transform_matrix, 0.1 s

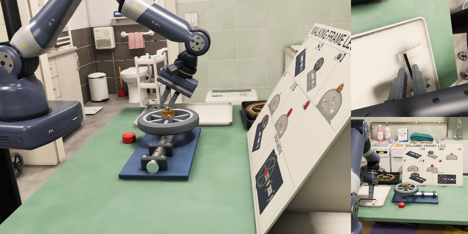R 493 102 882, -50 -8 -86, -85 -15 51, 13. Base. Camera 869 -825 1170, -33 89 -30, 94 32 -7
matrix: 0.168 -0.848 -0.503 0.493 -0.986 -0.145 -0.084 0.102 -0.001 0.510 -0.860 0.882; gripper: 0.013
base: 0.000 0.000 0.000

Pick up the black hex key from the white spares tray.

matrix: 0.168 -0.848 -0.503 0.490 -0.986 -0.145 -0.085 0.103 -0.001 0.510 -0.860 0.877
